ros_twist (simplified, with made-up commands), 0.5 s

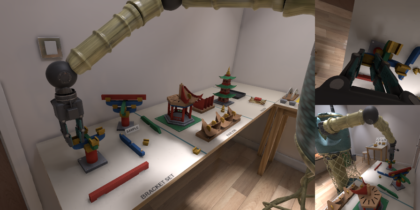R 806 -20 145, -1 0 -100, -42 -91 0, 27. Camera 329 357 502, 35 -86 -38, -92 -38 3

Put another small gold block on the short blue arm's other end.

twist: {linear: {x: 0.000, y: 0.000, z: 0.000}, angular: {x: 0.00, y: 0.00, z: 0.00}}
gripper: {position: 0.037}
